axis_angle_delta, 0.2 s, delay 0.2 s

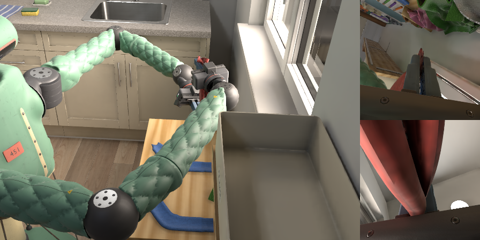R 633 368 393, -59 80 9, -81 -58 -9, 4. L 654 360 181, 55 -76 -35, 75 64 -20, 4. Camera 897 -750 933, -23 79 -56, 96 29 3

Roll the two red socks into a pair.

right position: 1.7 -0.5 1.1; rotation: -0.46 0.74 0.49 1.5; gripper: 0.3
left position: 0.0 0.1 0.0; rotation: 0.62 -0.76 -0.22 6.9; gripper: 0.0
